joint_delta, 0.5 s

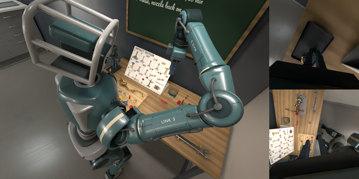R joints 142 37 -99 95 -47 108 -65, 358 -160 505, 1 0 -100, -80 -60 0, 28. L joints 88 63 -121 63 -74 61 -152, 466 534 36, 0 0 -100, 54 -84 0, 13. Torso joints 427. Base. Camera -73 -396 850, 46 50 -73, 78 -62 7

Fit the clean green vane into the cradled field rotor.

L551534503564464535513487 B500500500
